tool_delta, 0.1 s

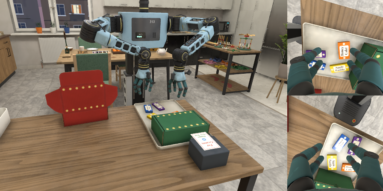R 5 434 1081, -1 100 0, 76 0 66, 60, tips 19 -38 131, 19 39 132, -19 38 132, -19 -38 132. L 205 434 1055, 0 100 1, 48 1 -88, 68, tips 19 43 131, 19 -41 131, -19 -41 131, -19 41 131. Base. Camera 1371, 1 40 92, 100 -2 0

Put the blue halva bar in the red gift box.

R488513518500500535492t500501499i500498499m500498499r500502499 L481523518499500493507t500502500i500496500m500496500r500505500
